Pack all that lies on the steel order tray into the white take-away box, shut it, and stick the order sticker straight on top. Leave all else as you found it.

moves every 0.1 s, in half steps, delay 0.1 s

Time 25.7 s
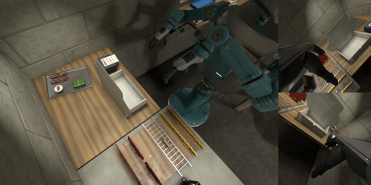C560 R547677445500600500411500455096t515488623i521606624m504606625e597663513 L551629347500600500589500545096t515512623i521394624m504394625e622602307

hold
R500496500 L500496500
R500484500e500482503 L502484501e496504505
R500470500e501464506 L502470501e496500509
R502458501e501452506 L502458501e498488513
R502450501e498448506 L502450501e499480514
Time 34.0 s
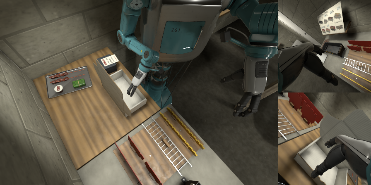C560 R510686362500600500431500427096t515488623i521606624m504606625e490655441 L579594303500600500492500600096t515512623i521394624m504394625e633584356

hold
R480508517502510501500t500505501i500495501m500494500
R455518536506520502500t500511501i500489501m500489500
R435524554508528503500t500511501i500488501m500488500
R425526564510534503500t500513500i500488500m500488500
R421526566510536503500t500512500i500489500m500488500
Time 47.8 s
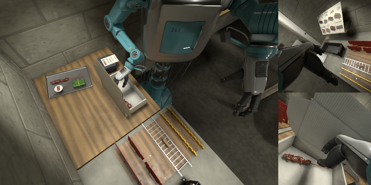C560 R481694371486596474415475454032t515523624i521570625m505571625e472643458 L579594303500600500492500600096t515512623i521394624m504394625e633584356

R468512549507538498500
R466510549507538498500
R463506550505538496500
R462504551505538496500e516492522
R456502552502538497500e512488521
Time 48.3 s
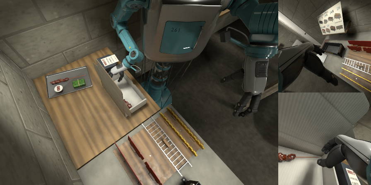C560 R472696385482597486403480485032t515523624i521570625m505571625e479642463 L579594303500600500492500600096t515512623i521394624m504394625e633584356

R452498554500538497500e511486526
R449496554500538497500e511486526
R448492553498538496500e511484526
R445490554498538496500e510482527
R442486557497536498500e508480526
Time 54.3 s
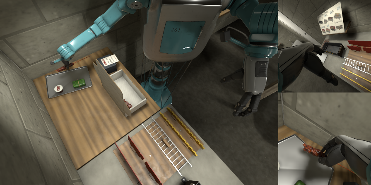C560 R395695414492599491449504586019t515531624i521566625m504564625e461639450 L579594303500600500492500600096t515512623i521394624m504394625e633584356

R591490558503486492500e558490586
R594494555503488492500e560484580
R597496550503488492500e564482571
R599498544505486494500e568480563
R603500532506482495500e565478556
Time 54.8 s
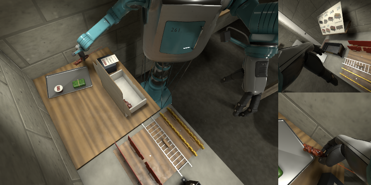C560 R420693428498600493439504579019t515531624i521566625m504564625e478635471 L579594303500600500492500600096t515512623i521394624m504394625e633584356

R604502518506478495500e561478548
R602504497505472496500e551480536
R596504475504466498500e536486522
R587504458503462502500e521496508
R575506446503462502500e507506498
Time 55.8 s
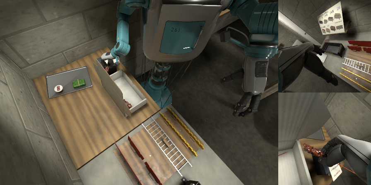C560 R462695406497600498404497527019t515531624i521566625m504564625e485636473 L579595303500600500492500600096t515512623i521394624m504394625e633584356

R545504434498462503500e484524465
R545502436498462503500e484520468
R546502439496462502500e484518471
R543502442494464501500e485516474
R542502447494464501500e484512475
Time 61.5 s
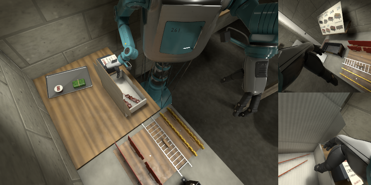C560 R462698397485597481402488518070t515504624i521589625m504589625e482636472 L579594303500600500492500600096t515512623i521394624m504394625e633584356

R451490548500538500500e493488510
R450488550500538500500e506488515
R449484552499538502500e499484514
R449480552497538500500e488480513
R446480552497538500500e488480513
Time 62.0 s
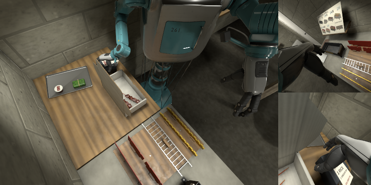C560 R450695410479597486413489548070t515504624i521589625m504589625e481632475 L579594303500600500492500600096t515512623i521394624m504394625e633584356

R441482548497538500500e497488510
R438484543496538499500e502496504
R428490536495538496500e496504495
R418496526494536495500e485510484
R406506505492532494500e468520466
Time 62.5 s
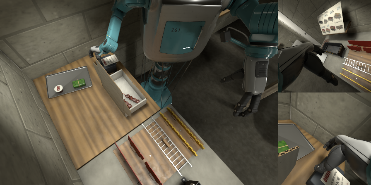C560 R432691422477597489436493576070t515504624i521589625m504589625e479631475 L579594303500600500492500600096t515512623i521394624m504394625e633584356

R399518484490524493500e454526451
R402528461490516490500e447526438
R412532444490508490500e442524427
R425532426492508487500e439522412
R444526415499510482500
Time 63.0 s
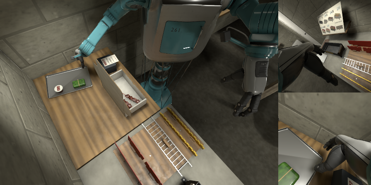C560 R408697414484597484450506586070t515504624i521589625m504589625e464638457 L579594303500600500492500600096t515512623i521394624m504394625e633584356

R480512407508512476500
R512500407514514475500
R526504425513512480500
R523514450509510484500
R515520474506506489500
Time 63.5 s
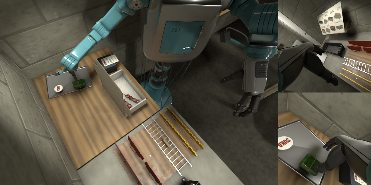C560 R407701392503600492462508592070t515504624i521589625m504589625e455641430 L579595302500600500492500600096t515512623i521394624m504394625e633584356

R506516489
R501512498
R500506500
R500502500
hold
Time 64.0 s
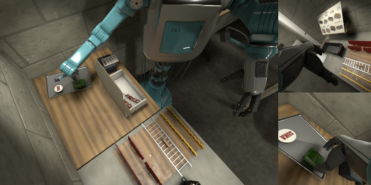C560 R408704389506600494464508593070t515504624i521589625m504589625e456642427 L579594303500600500492500600096t515512623i521394624m504394625e633584356

hold
R497520498503498500500
R495540494
R496546492503498500500
R498544496
R500536500
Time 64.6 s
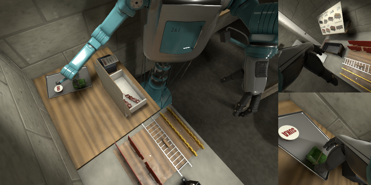C560 R407713388507600496463506593070t515504624i521589625m504589625e456643422 L579595302500600500492500600096t515512623i521394624m504394625e633584356

R502526501
R500514500
hold
hold
hold
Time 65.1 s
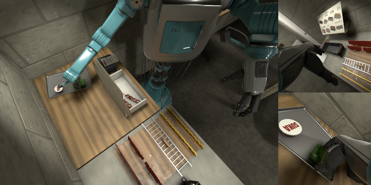C560 R407717388507600496463506593070t515504624i521589625m504589625e457643420 L579594303500600500492500600096t515512623i521394624m504394625e633584356

Rt500506500i500494500m500495500
hold
Rt500506500i500495500m500495500
Rt500505500i500495500m500495500
Rt500504500i500495500m500495500
Rt500504500i500495500m500495500
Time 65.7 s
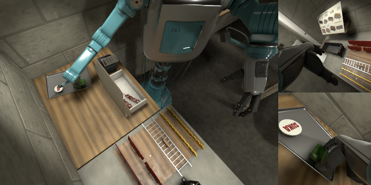C560 R407717388507600496463506593054t515512624i521581625m504581625e457643420 L579594303500600500492500600096t515512623i521394624m504394625e633584356

Rt500499500i501500500m500496500
Rt500501500i500499500m500501500
Rt500506500i500497500m501500500
Rt500511499i500494500m500499500
R500490500t500511499i500494500m500497500
R501472498t501511499i500492499m500495500e489492514
R498450503498498499500i500491499
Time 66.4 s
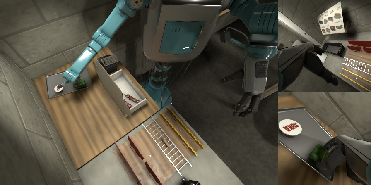C560 R407714388506600496463506593049t515515624i521579626m504580625e456643422 L579595303500600500492500600096t515512623i521394624m504394625e633584356

R489432514496494499500t501510499m500495499
R478440536490486497500
R463464562484478498500
R472480581482472497500
R501482588484470498500
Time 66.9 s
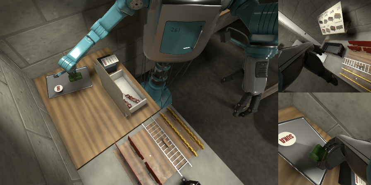C560 R402702398509599488452515586048t515515624i521578625m504578625e455638442 L579595303500600500492500600096t515512623i521394624m504394625e633584356

R539480582488472499500
R568478569494478501500e555478606
R585478556498482503500e559478592
R595480546500486503500e564480578
R600482537503486502500e564480565
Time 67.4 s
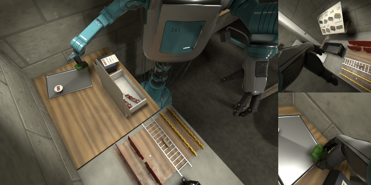C560 R417697417511598483434520572048t515515624i521578625m504578625e470632469 L579595303500600500492500600096t515512623i521394624m504394625e633584356

R601482528503484502500e560478557
R603486512505478504500e552478547
R604490495505472504500e542484531
R594494475505468504500e522494514
R581500458505466504500e502508494
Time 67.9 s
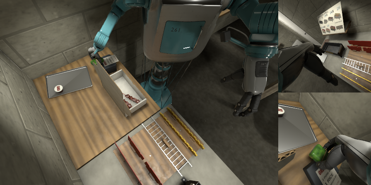C560 R445693420510599489420514558048t515515624i521578625m504578625e483628479 L579594303500600500492500600096t515512623i521394624m504394625e633584356

R566504445505464504500
R552506434506464502500
R543508430506464502500
R538510429505462504500e468534449
R538508433505462504500e468528449
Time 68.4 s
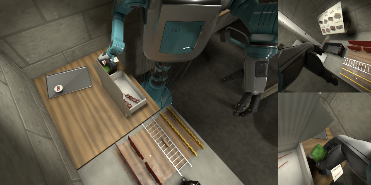C560 R460694404508600497404508528048t515515624i521578625m504578625e477636469 L579594303500600500492500600096t515512623i521394624m504394625e633584356

R536506442505464504500e474524455
R534504451503464502500e478518463
R532502457502464501500e477510470
R532498467502462501500
R531496478502462501500
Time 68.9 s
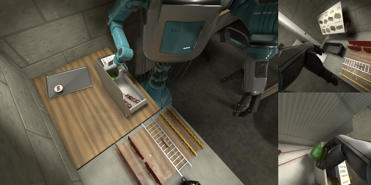C560 R469696390504600503400505494048t515515624i521578625m504578625e471640459 L579594303500600500492500600096t515512623i521394624m504394625e633584356

R528492489501464498500
R527490500501464498500
R526490509501464498500
R524492511501464498500e464468511
R522498511502468497500
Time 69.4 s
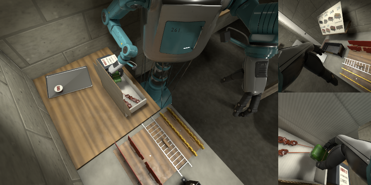C560 R477694389502600506410505457048t515515624i521578625m504578625e463635461 L579594303500600500492500600096t515512623i521394624m504394625e633584356

R518506509502474497500
R511508506501482498500
R505504504
hold
hold
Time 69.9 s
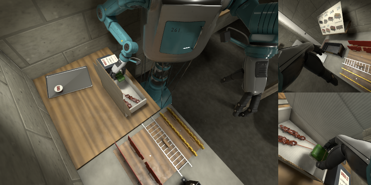C560 R480695391503600508417507445048t515515624i521578625m504578625e460631462 L579594303500600500492500600096t515512623i521394624m504394625e633584356

hold
R501526498
R500554497
R500570497e513518492
R500570500e513518490
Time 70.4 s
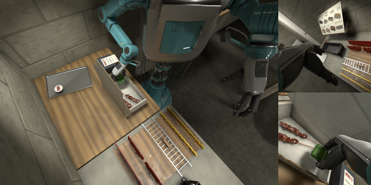C560 R480707390503600508416507446048t515515624i521578625m504578625e463634460 L579594303500600500492500600096t515512623i521394624m504394625e633584356

R500560500e513516492
R500544500e512512494
R500532500e506508495
R502522501
R502512501
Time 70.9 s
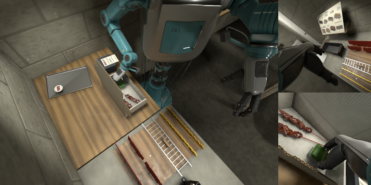C560 R480717390503600508416507445048t515515624i521578625m504578625e465638459 L579594303500600500492500600096t515512623i521394624m504394625e633584356

hold
hold
hold
R498498499t500505500i500497500m500498500
Rt499500500i500499500m500499500
R500496500t500499500i500501500m500501500
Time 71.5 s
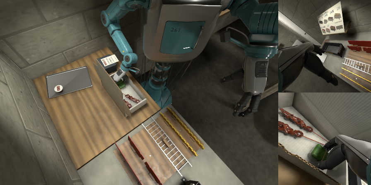C560 R480717390503600508416507446049t515514625i521578626m504578625e465638459 L579594303500600500492500600096t515512623i521394624m504394625e633584356

R500494500t500499500i500502500m500502500
R500478500t500499500i500502500m500503500
R500458500t500498500i500503500m500503500
R500434500t500492500i500508500m500508500
R500418500500502500500i500508500e478478509
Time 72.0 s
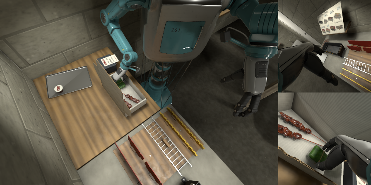C560 R480708390503600508416507446058t515510625i521583626m504583625e464635460 L579594303500600500492500600096t515512623i521394624m504394625e633584356

R497416500496508502500t500495500e486482509
R493426500494514505500m500502500e502492511
R488458499491524508500e522508511
R486492499487530510500e536520509
R486512499488532513500e544526505
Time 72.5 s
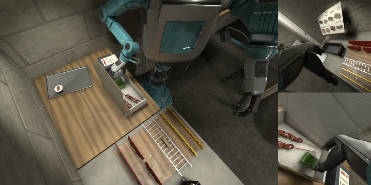C560 R478693390498600500408499460069t515505625i521588626m504589625e466634463 L579594303500600500492500600096t515512623i521394624m504394625e633584356

R486516499486534515500e544528501
R483518502488534513500
R478518506490534513500
R470512513490534513500
R464508521492534511500
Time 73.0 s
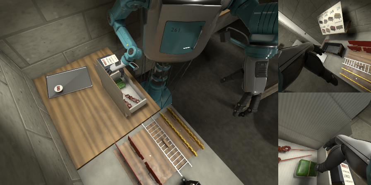C560 R471697391485599492402484492069t515505625i521588626m504589625e477640464 L579595303500600500492500600096t515512623i521394624m504394625e633584356

R457502530494536508500
R450496537495536506500
R444490545495536504500e504486521
R439486552493538502500e498480526
R432480557494538501500
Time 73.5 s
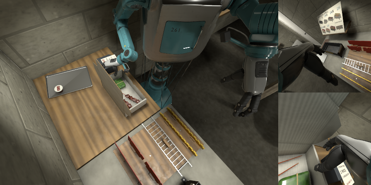C560 R457696402478597493405480526069t515505625i521588626m504589625e480638469 L579595303500600500492500600096t515512623i521394624m504394625e633584356

R428476563494536501500
R424474565494536498500
R420474563492536497500e500470527
R416478555494536498500e494478515
R411482546494536498500e487490500
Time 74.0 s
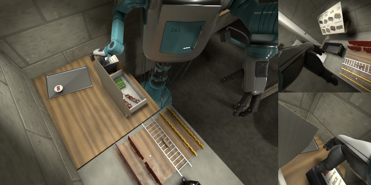C560 R439690417478597495418485555069t515505625i521588626m504589625e480630477 L579594303500600500492500600096t515512623i521394624m504394625e633584356

R404492528494536498500e476508482
R398502509495534496500e462522461
R403514480496528495500e448532439
R409524454496520495500e442534421
R418530436498512493500e440530413
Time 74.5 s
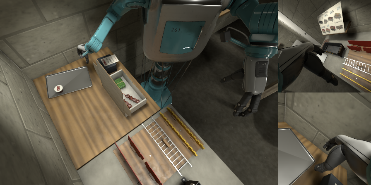C560 R410692418482598496438492578069t515505625i521588626m504589625e469636464 L579594303500600500492500600096t515512623i521394624m504394625e633584356

R425532426498504493500e443522410
R432528421498498493500e446512409
R432522417498492493500e450502410
R435514414498486493500e452494414
R438508413498480493500e457486418
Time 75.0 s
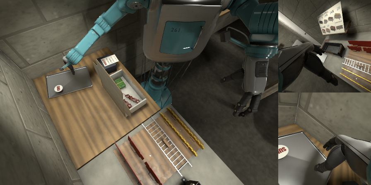C560 R393698399489599494437498578069t515505625i521588626m504589625e454638440 L579594303500600500492500600096t515512623i521394624m504394625e633584356

R441506408498472493500e460482420
R446506409498468493500
R457514430498474493500
R472520451498482496500
R485520474498488499500
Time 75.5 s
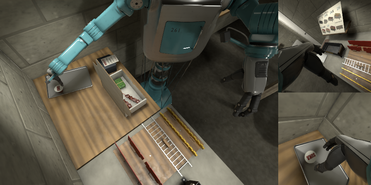C560 R379701378498600491422504562069t515505625i521588626m504589625e447634420 L579595302500600500492500600096t515512623i521394624m504394625e633584356

R496516489
R500512497
hold
R500502500
hold
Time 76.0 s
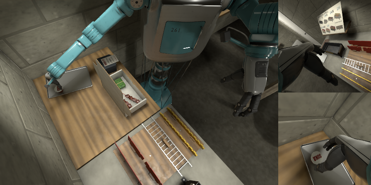C560 R378704376498599490419504559069t515505625i521588626m504589625e447634418 L579594303500600500492500600096t515512623i521394624m504394625e633584356

hold
R498516496500492500500
R496534492501486498500
R496544495503488500500
R497546498
R500542500
